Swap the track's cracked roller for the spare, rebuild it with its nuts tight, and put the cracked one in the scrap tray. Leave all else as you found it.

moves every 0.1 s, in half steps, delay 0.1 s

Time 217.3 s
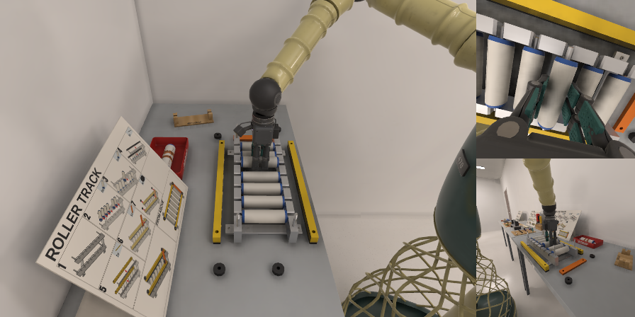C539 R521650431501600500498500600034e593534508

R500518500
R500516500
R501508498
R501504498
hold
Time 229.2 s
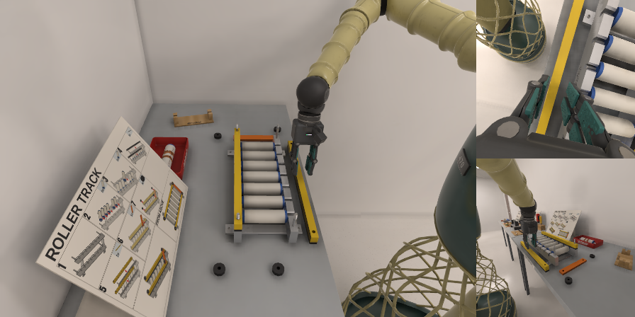C539 R554649421500598478400500498034e620548525

Re498508499
hold
R499498498
R499504498
R498522499
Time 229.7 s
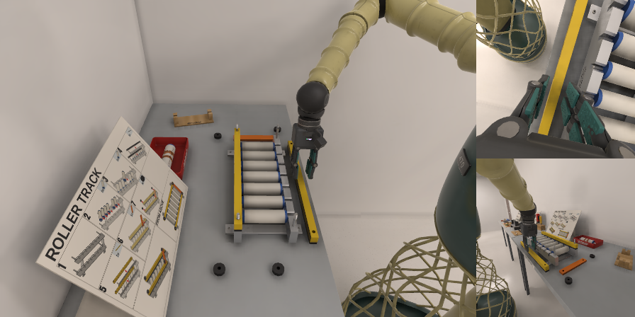C539 R554652421500598478400500498034e619550525

R499542502
R499546502
R500536500e490522497
R499518498
R501506498
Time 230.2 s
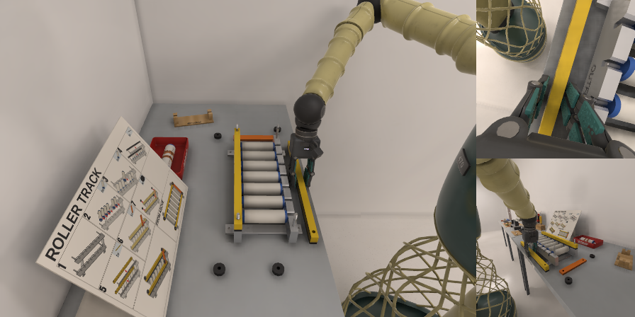C539 R554661422501598478400500498034e617554524

hold
R500502500500500500466
hold
hold
hold
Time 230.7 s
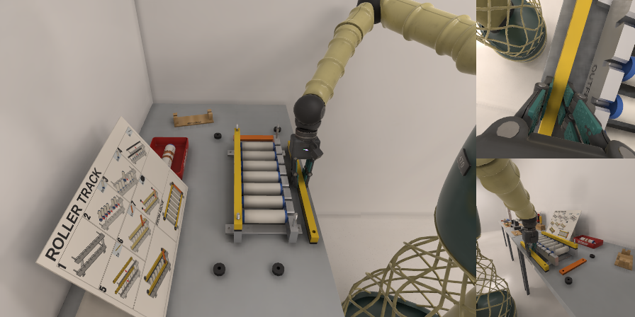C539 R554661422501598479400500498019e616554524

hold
hold
R501478498
R499452498
R496424499e520466504
R494406498e522460502
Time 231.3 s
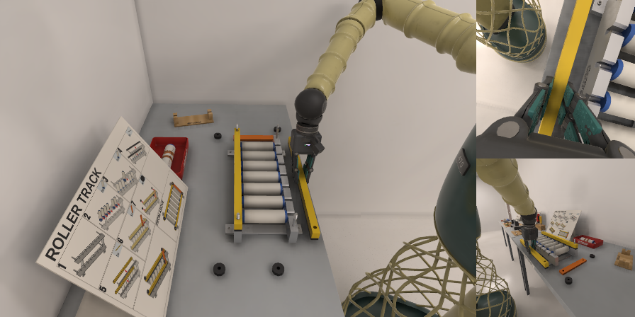C539 R554655422500598479400500498020e618552524

R486398498e518454501
R474398497e504452493
R453414497e487458488
R439438495e469472483
R449478498e470490487
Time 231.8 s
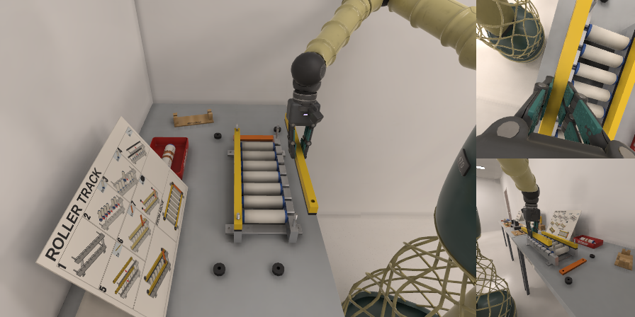C539 R546630421500598479400500498020e620540523

R469510500
R490516499
R496506499
hold
hold
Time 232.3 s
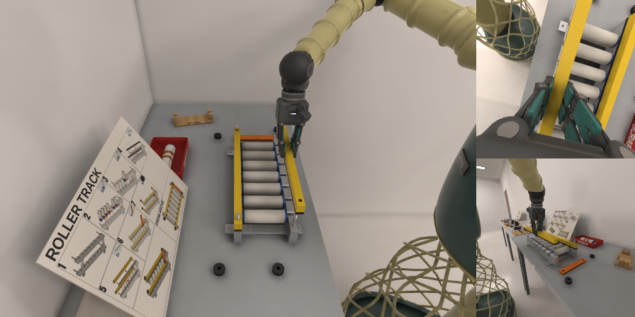C539 R540631421501598479400500498020e615539521

hold
hold
R498504499
R498512499
R498514499
R500512500
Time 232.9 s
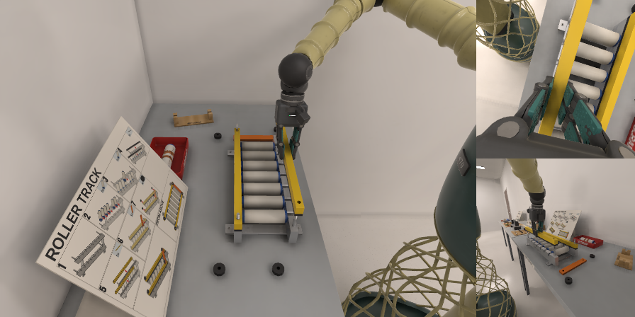C539 R540632421501598479400500498020e614540521

R500508500
hold
hold
hold
R502502499
R502504499
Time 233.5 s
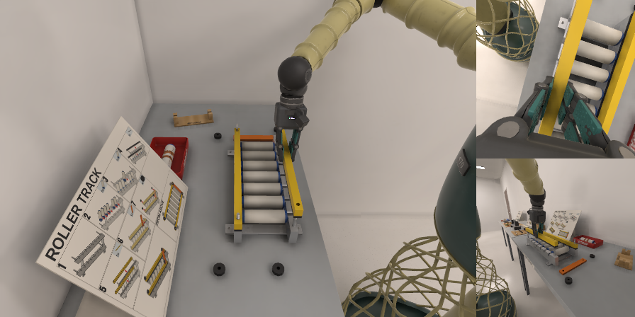C539 R540635421500598479400500498020e614541521

R500508500
R500510500
R500508500
hold
hold
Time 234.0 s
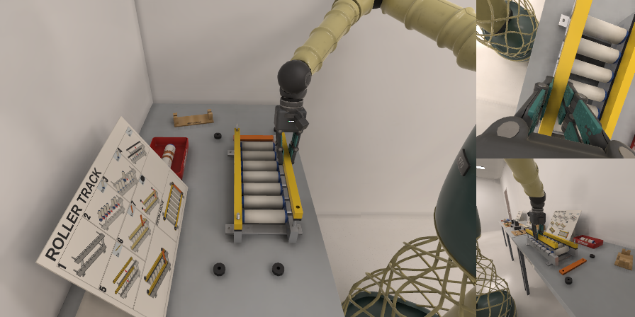C539 R540637421501598479400500498020e613542521

hold
R501506498
R501516498
R501522498e496516501
R500524500e496518501
R500526500e492516498
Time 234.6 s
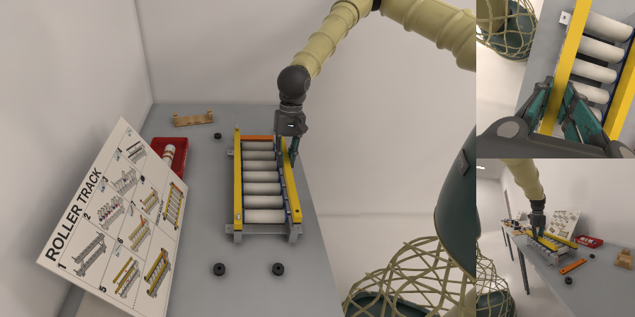C539 R540641421501598479400500498020e612543521

R500526500
R500522500
R500516500
R501510498
R501504498
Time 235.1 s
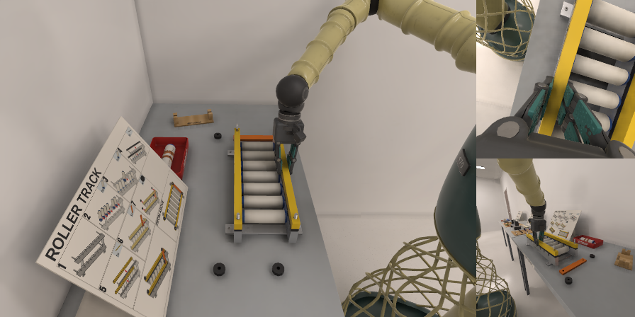C539 R540647421501598479400500498020e611546520

R500500500
hold
hold
R501502498500500500514
hold
hold
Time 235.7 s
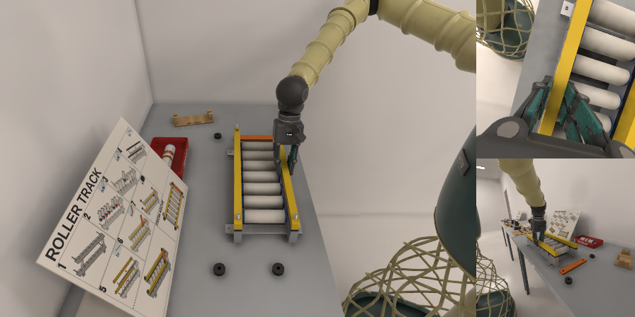C539 R540648421501598479400500498033e610547520

hold
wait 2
R500476500
R499450504500502500508e517480505
R495438519502512501500e529476508
R489442540504522499500e537474510
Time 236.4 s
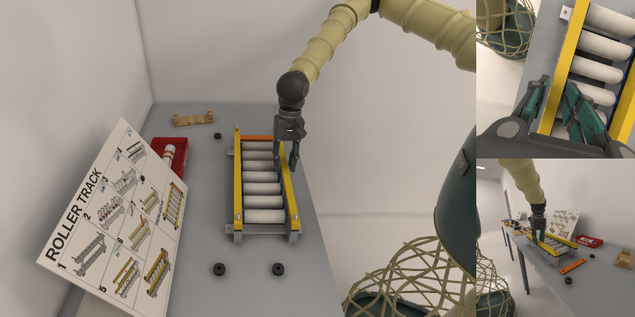C539 R540643422500598479400500498034e612544521

R478460569504538499500e544482513
R473482588506552500500e549488516
R473496596507558498500e544498514
R471502596507558496500e534502512
R471506594507558496500
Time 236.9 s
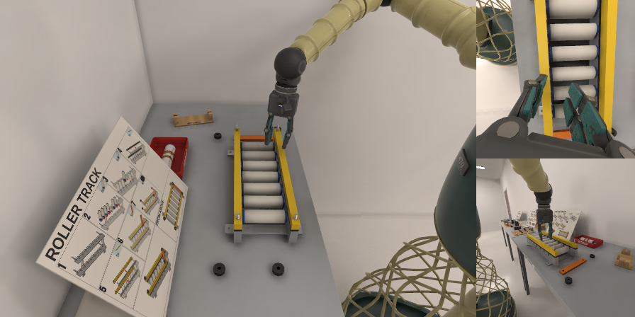C539 R535634438494599484405500531042e624541525

R471510594508558494500
R473516596508558494500
R475522595508558494500e509508505
R474532590506558493500
R477544583506558493500
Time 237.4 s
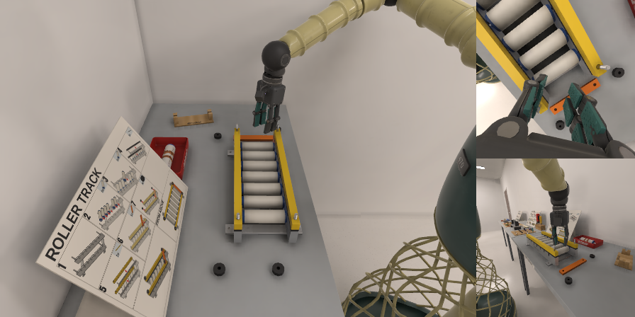C539 R527637464493600493435501576042e629541526

R479556567506558493500
R484562548504556493500e471520494
R492558529502550494500e473522494
R497546512501540496500e480518496
R499526502502522499500e485510496
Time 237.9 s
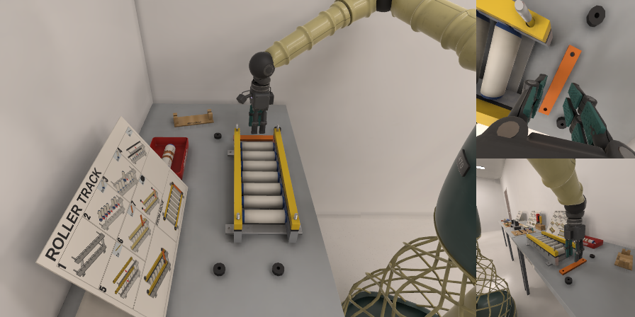C539 R521652483499600499488501599042e624545525

R501508498502508499500e492504498
hold
hold
R500518500
R498534501
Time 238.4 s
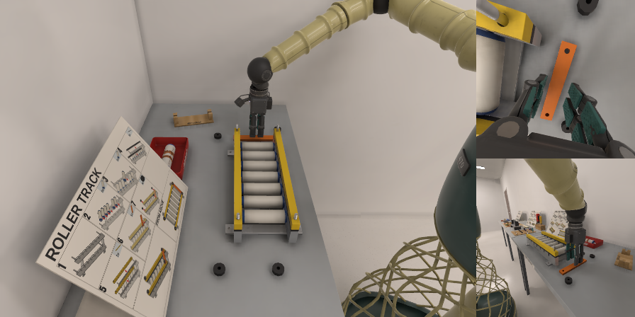C539 R521655483501600500498500600042e622547525

R498536499
R501526498
R501512498
hold
hold
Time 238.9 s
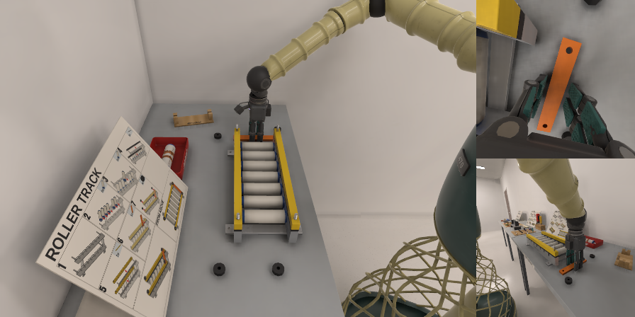C539 R521663484501600500498500600042e619549524

R501498498500500500460
R501498498500500500460
R500498500500500500460
hold
hold
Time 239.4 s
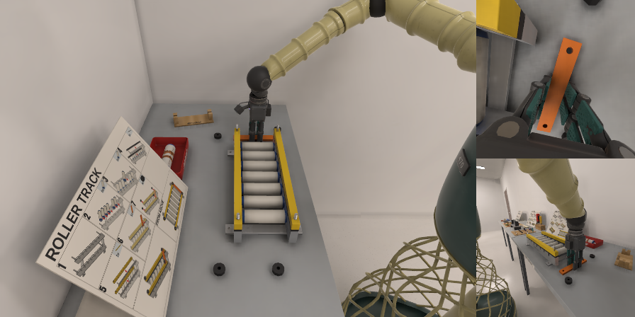C539 R521663484501600500498500600027e619549524

hold
R501482498e506496502
R501460498e513490504
R499438496e516478502
R500426494e516470501
R499416487e518468501
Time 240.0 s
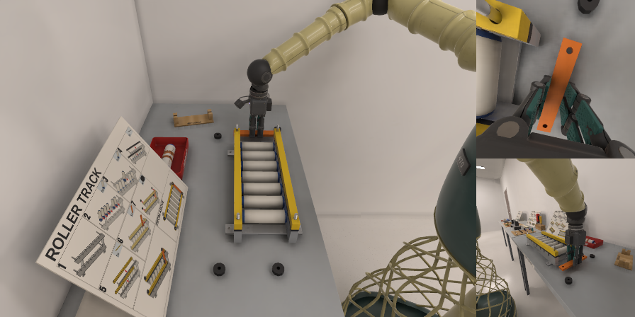C539 R521655483500600500498500600027e622546525

R500410479e515468500
R499412466
R500424454
R498448439
R499474437e480484490
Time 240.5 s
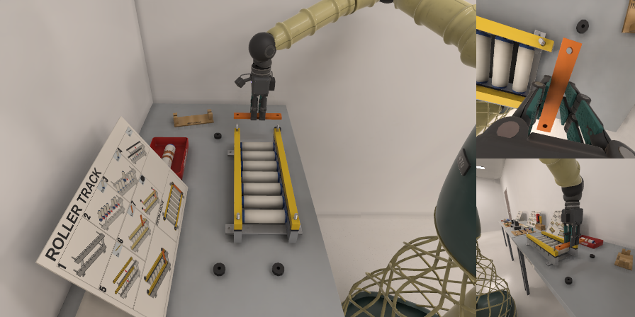C539 R521634478500600500498500600027e625537524

R500504454
R500522479
R500520492
hold
hold
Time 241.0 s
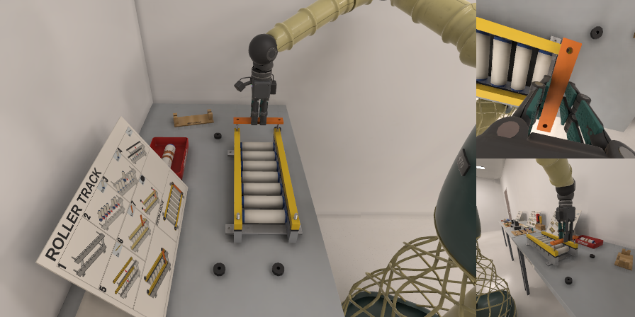C539 R521633467501600501498499600027e620535522

hold
hold
R498504499
R496510499
R498512499
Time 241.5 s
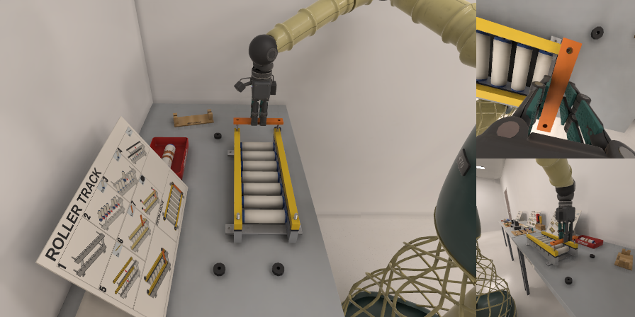C539 R521633467501600500498500600027e620536522

R498510499
R501506498
R501502498
hold
hold
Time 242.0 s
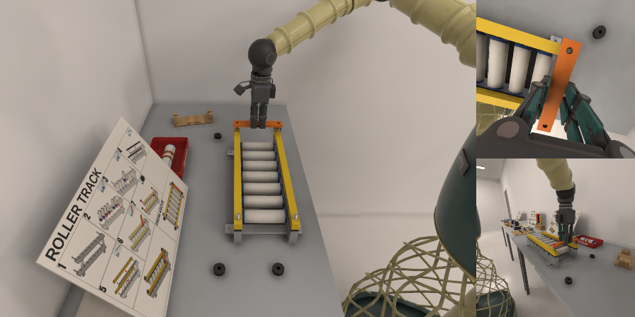C539 R521635467501600500498500600027e619536522

R501518498
R501534498e495520503
R500530500e497520503
R500518500e498510501
Re498502499
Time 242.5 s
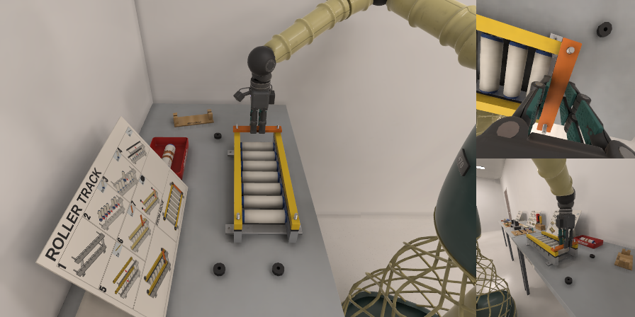C539 R521641467501600500498500600027e618539522

R501502498
hold
hold
R500502500500500500515
hold
hold
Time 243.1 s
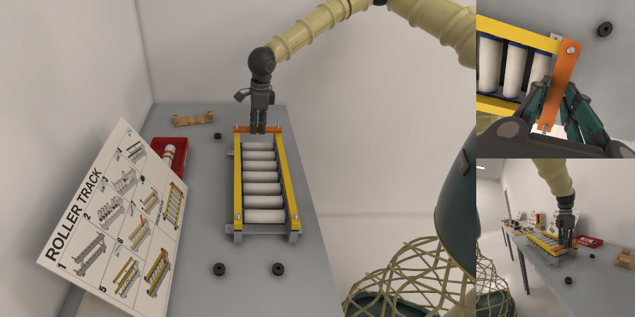C539 R521641467501600500498500600028e618539522

hold
hold
hold
R498476499500498500500
R491456502500490500500
R467454514500468500500
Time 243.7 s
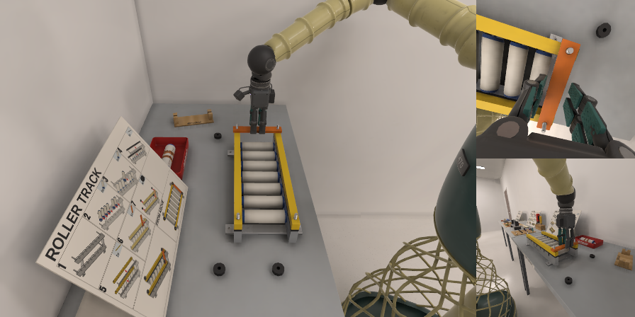C539 R520638467501600500497500600042e618539522

R442468527500446500500e472496488
R423486536500434500500e462512487
R418502541500428500500e449516481
R420514542502428501500e449522481
R422524540502428501500e446526478
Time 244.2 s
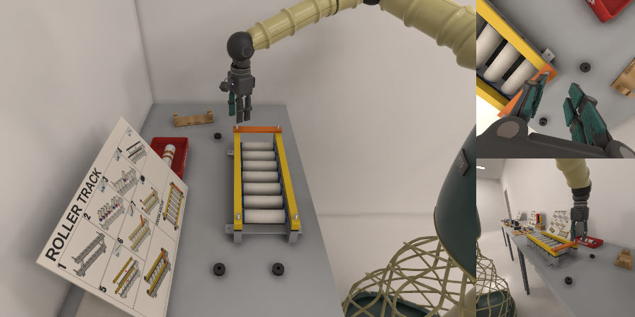C539 R502634476501600500444501583042e610538519

R426540535502428501500e448536479
R433554531501426502500e450544480
R452566524501426502500e457542482
R470568517501428502500e470540487
R484558506501438502500e481534493
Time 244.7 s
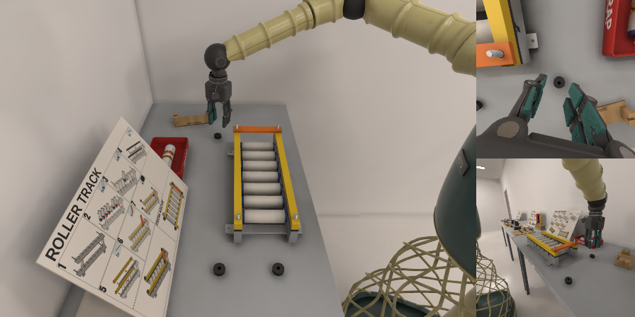C539 R485647484501600500404501528042e596548513

R493546502501452502500e492528498
R500526500502472501500e496516499
Re500504500
R501500498
hold
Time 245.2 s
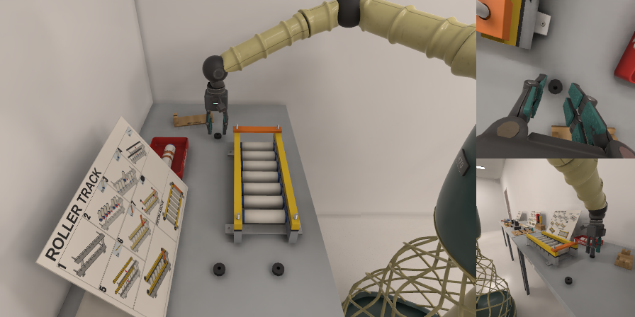C539 R484655484500600500400500499042e593554512

hold
hold
R500516500500502500500
R500534500
R500536500500502500500
R498526499
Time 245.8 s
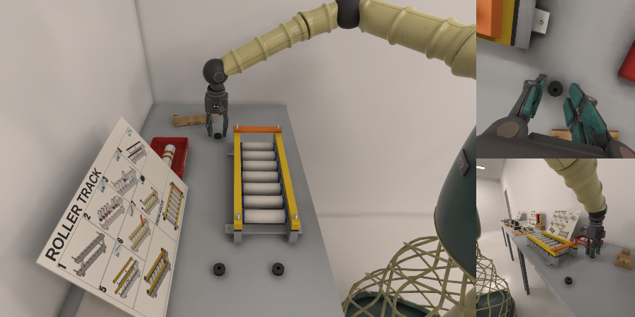C539 R484659484500600500400500500042e592556511

R501512498e502510501
R502504499e505510504
hold
R498498499500500500460
R499502498500500500460
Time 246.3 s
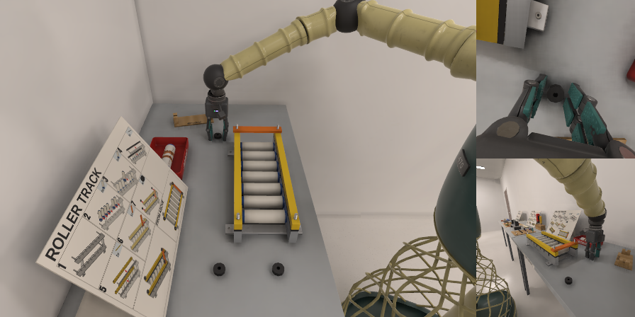C539 R484662485500600500400500501042e592558511

R498498499502500501461
hold
hold
hold
hold
hold
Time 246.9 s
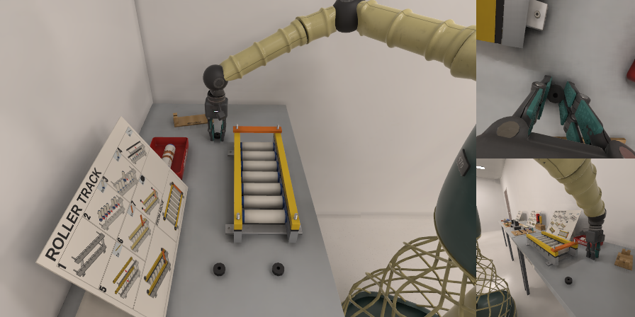C539 R483663485500600501400500500026e592558511

hold
R501478498500494500500
R501454498500482500500
R503430497500458500500
R506418493500436500500e520468510
R509408490500426500500e523472513
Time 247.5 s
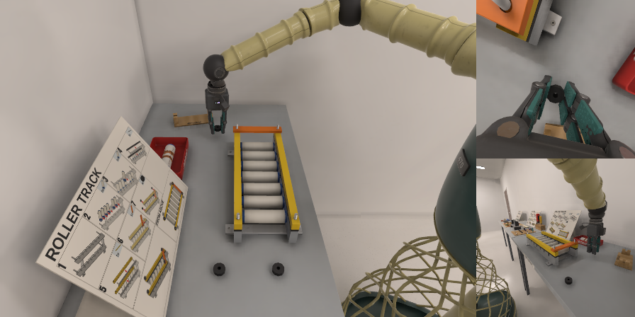C539 R484652484499600501403500478026e594553512

R512406487501426498500e524468511
R518408482501426498500e524462509
R527412472501424498500e528464510
R538420463499424498500e530466511
R547432453499424498500e535476514
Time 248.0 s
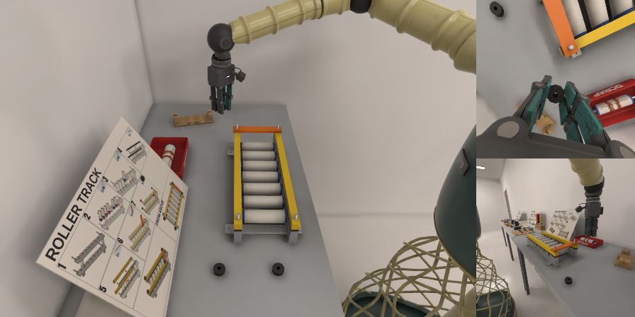C539 R489627479499600501441500419025e601544515

R553454446501424498500e534484514
R555476447501426498500e530490513
R541500458501436498500e518502509
R527514472499448498500e509510507
R512516487499470498500
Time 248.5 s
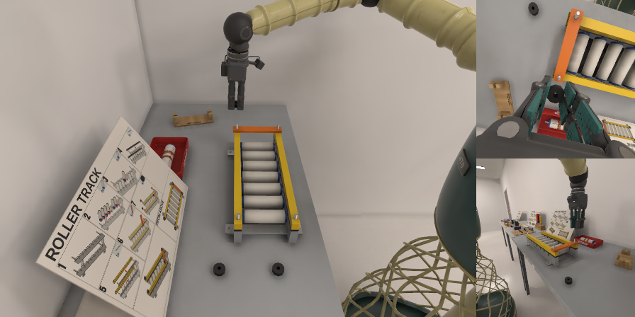C539 R502619467499600500504500400025e609540519

R503506497
hold
hold
hold
hold
R499520498
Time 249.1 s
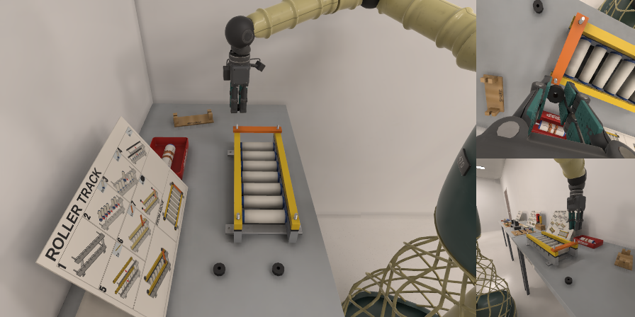C539 R503621466500600500512500401025e610541519

R499538498
R497548497
R498546499e492524500
R500538500
R500526500
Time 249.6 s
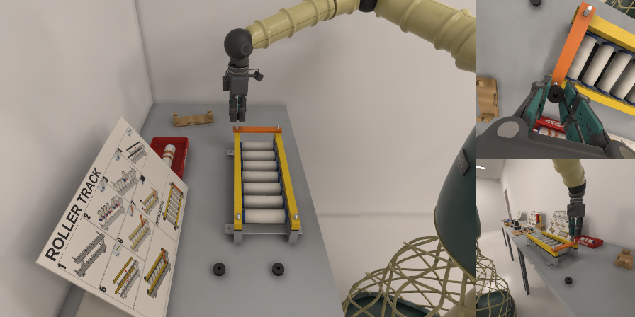C539 R502630466500600500512500401025e608545519

R501518498
R501512498
R501508498
R501508498
hold
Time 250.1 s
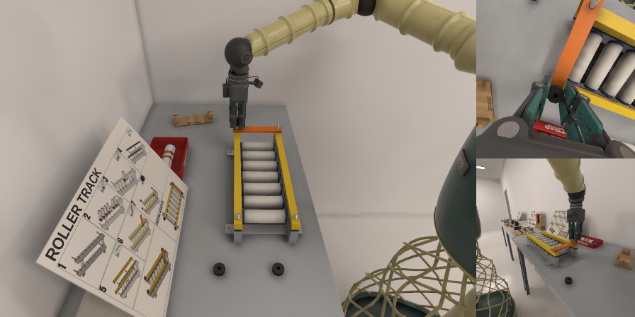C539 R503635466500600500512500401025e607547519

hold
hold
hold
R500508500
R500516500500506500500
R500512500500542500500e498506499
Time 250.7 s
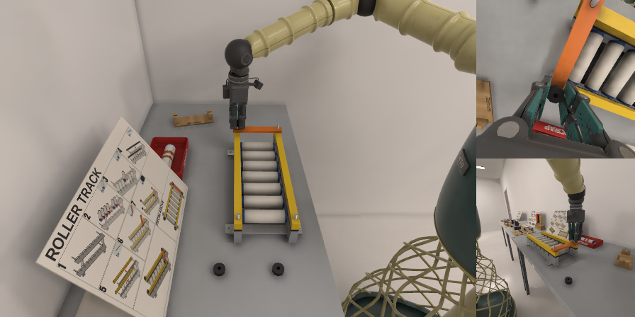C539 R503636466500600500512500401025e607547519

R500502500500582500500e500500500
R500502500499600502500
R500502500499602502500e500496500
R500502500499602502500
R500502500499604502500e502498501
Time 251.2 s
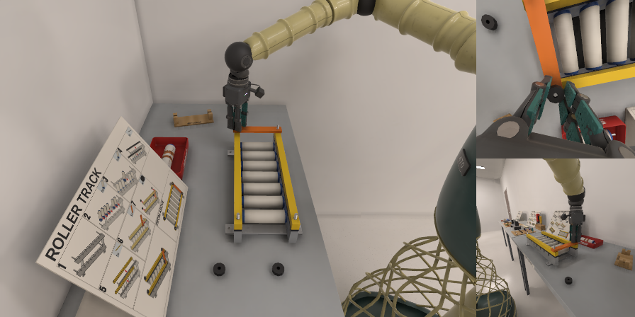C539 R503638466500600500445500417025e606547518

R500502500499604502500
R502502499499602502500e502498501
R502502499499602502500
R502502499499602502500e502496501
R502502499499602502500
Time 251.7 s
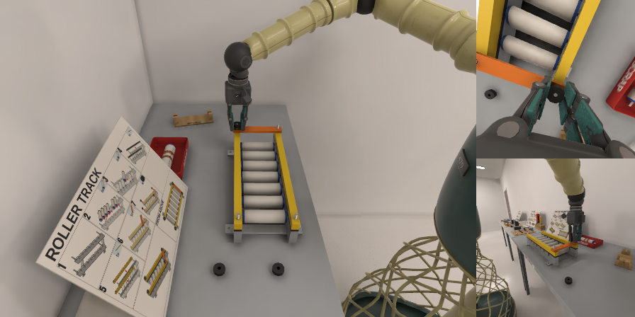C539 R503638466500600501400500499025e606545518

R502502499499602502500e504496501
R502502499499604502500
R502502499499602502500e504494501
R502502499499602502500
R501502496499602502500e497494497
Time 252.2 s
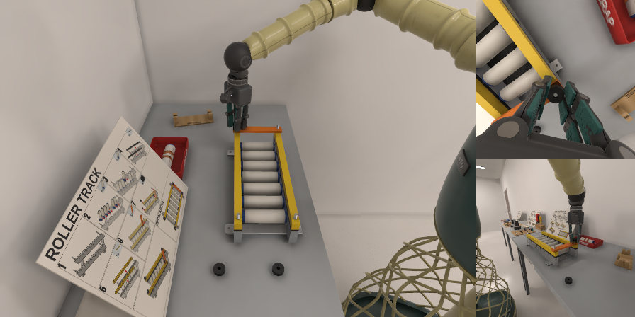C539 R503638466501600500435500576025e605543517

R501502496500602500500
R501502496500602500500e497494497
R501502496500602500500
R501502496499602502500e499492498
R501502496499604502500e502496501
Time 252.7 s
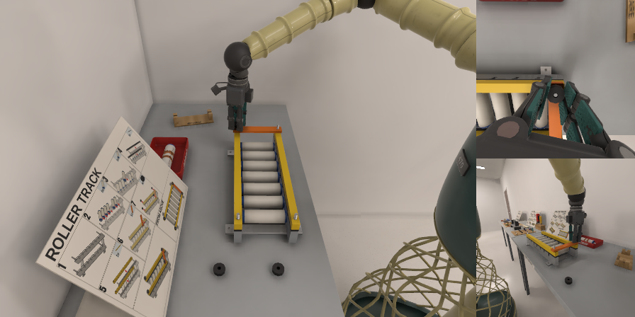C539 R503638466501600500535500594025e604540516

R501502496499604502500
R501502498498602499500e499490498
R499502498498602501500e499494498
R499502498499602502500e501492498
R499502498499602502500
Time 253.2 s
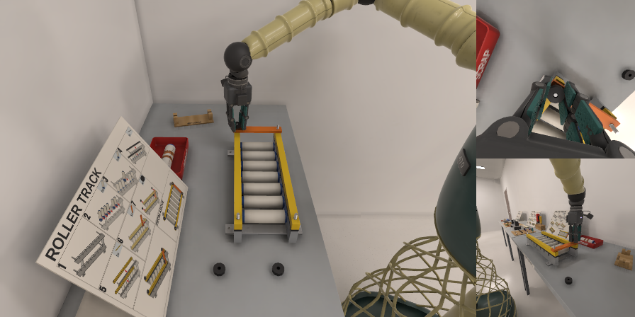C539 R503638466501600500597499523025e604538516

R499502498499602502500e501490498
R499502498499596502500
R499502498499560502500
R499502498499520502500
hold
